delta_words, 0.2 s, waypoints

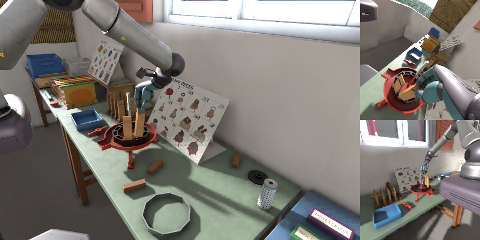R -136 343 751, -17 98 -4, -67 -8 73, 2, tips 15 38 124, 23 55 125, 6 54 126, -10 43 55, -22 42 51. Base. Camera 569, 2 46 89, 100 -5 0

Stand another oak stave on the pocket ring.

R left 1 down 1 ccw 1 close 2t502521491i498490496m499489495r500500500l500500500 B500500500
